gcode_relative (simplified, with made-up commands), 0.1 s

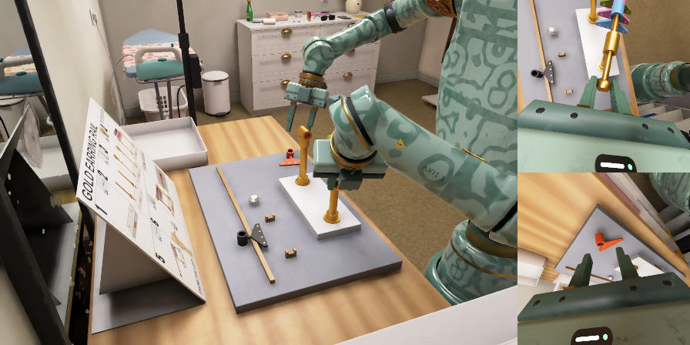R 307 -426 943, 35 23 -91, -74 66 -12, 43. L 402 -41 1015, -23 -52 -82, -91 41 0, 24. Base. Camera 732 465 1387, -28 -81 -51, -94 34 -2

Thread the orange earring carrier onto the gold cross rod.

T1 G91 G1 X0.2 Y-0.9 Z-0.9
T2 G91 G1 X0.0 Y0.0 Z0.0 A0.0 B0.0 C0.0 S14.6
